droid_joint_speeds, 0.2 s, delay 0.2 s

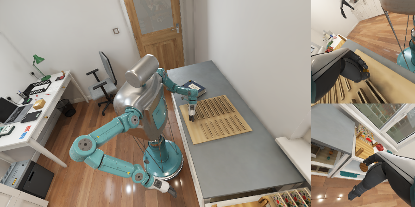R joints 29 121 -63 130 44 -14 60, 323 -467 163, 0 0 -100, 100 0 0, 96, tips 15 -12 123, 21 106 124, 4 106 125. L joints 8 32 -19 126 59 -83 -38, 327 145 57, -1 -1 -100, -22 97 -1, 11, tips 16 -33 124, 21 -59 126, 4 -59 126. Torso joints 328. Base. Camera 549 -661 1076, -40 61 -68, 91 37 -20

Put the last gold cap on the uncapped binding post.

[0.01, -0.02, -0.02, -0.01, -0.02, -0.01, 0.00, 0.00, 0.000, 0.000, 0.000, 0.000, 0.000, 0.000, 0.000, 0.000, 0.000, -0.88, 0.38, 1.21, -0.01, 0.69, 0.09, -0.26, 1.00, 0.000, 0.000, 0.000, 0.000, 0.000, 0.000, 0.000, 0.000, 0.000, 0.006, 0.000, 0.000, 0.00]
